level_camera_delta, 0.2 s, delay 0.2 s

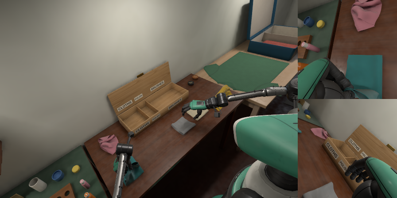R 147 748 660, -37 92 11, -89 -38 25, 60, tips 15 10 124, 21 84 125, 4 84 125, -13 85 122, -27 87 109. L -230 794 374, 30 95 -8, 93 -31 -20, 0, tips 14 -37 125, 18 -51 126, 5 -48 126, -12 -47 122, -27 -49 109. Base. Camera 1692, -10 65 75, 99 15 0

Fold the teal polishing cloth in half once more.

R500500500500500500501t500500500i500500500m500500500r500500500l500500500 L494511509499485491500t504475490i502515493m500508495r500500500l500500500 B500500500
